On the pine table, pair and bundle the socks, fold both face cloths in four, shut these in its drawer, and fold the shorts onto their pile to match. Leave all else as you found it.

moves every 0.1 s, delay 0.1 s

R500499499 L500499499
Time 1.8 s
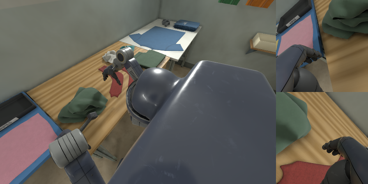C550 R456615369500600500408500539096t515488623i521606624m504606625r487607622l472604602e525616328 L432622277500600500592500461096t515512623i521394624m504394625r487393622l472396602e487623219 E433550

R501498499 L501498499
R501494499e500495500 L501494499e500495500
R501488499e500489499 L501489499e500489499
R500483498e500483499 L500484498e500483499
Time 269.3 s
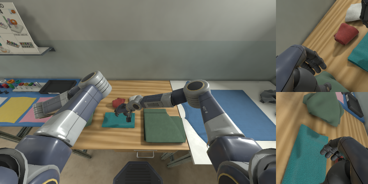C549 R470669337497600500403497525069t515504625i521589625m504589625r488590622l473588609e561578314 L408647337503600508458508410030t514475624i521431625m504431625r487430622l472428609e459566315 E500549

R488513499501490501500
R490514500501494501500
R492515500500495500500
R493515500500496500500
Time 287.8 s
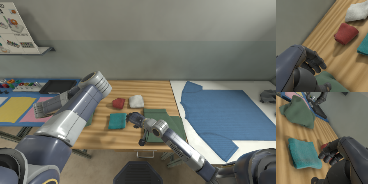C549 R489659319472594520423465554042t515519624i521576626m504575625r488576622l472578609e581628244 L409647337503600508458509410030t514475624i521431625m504431625r487430622l472428609e460566316 E500549

hold
hold
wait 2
R499500499
hold
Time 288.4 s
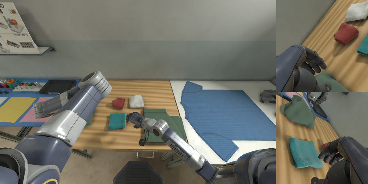C549 R489659319472594520423466554042t515519624i521576626m504575625r488576622l472578609e581628244 L408647337503600508458509410030t514475624i521431625m504431625r487430622l472428609e459566316 E500549

hold
hold
Le504510498
Le510527494
Le514540489
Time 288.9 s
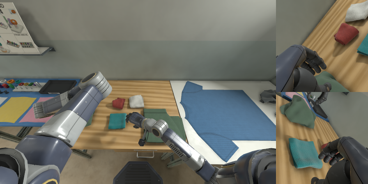C549 R489660319472594520423466554042t515519624i521576626m504575625r488576622l472578609e581628244 L409647337503600508458509410030t514475624i521431625m504431625r487430622l472428609e460568315 E500549

Le512542486
Le509541484
Le506541481
Le503540479
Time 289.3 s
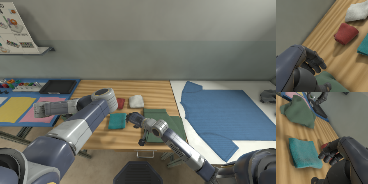C549 R489659319472594520423466554042t515519624i521576626m504575625r488576622l472578609e580628244 L408647337503600508458508410030t514475624i521431625m504431625r487430622l472428609e466586310 E500549

Le499539477
Le496537476
Le494534475
Le491532474
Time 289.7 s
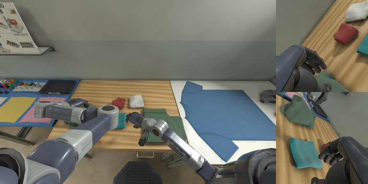C549 R489659319472594520423466554042t515519624i521576626m504575625r488576622l472578609e581628244 L408647337503600507458508410030t514475624i521431625m504431625r487430622l472428609e466603300 E500549

Le488530473
Le486527473
Le485524473
L500499499501500500500e483521474
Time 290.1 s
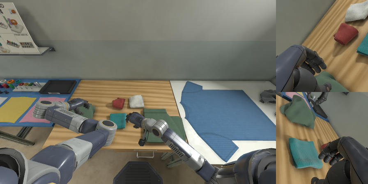C549 R489659319472594520423466554042t515519624i521576626m504575625r488576622l472578609e581628244 L408647337503600507458508410030t514475624i521431625m504431625r487430622l472428609e459619285 E500549

Le482519475
Le482516476
L501500499e482513477
Le483510479
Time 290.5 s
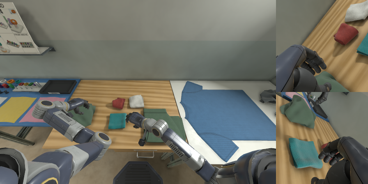C549 R489659319472594520423466554042t515519624i521576626m504575625r488576622l472578609e581628244 L408647337503600508458508410030t514475624i521431625m504431625r487430622l472428609e452626274 E500549

Le483508481
Le483507483
Le484505484
Le487503488
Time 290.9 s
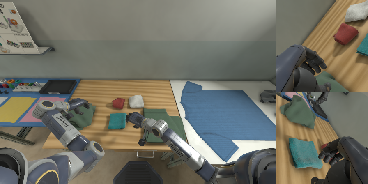C549 R489659319472594520423466554042t515519624i521576626m504575625r488576622l472578609e581628244 L408647337503600508458508410030t514475624i521431625m504431625r487430622l472428609e446629267 E500549

hold
hold
R501499499
hold
hold
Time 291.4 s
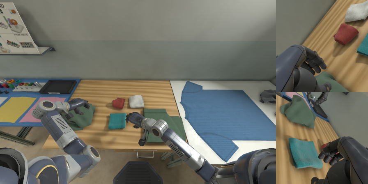C549 R489659319472594520423466554042t515519624i521576626m504575625r488576622l472578609e581628244 L408647337503600508458509410030t514475624i521431625m504431625r487430622l472428609e443630264 E500549

B497502500
B489506500
L500499498500500499500 B478512499
B467519499
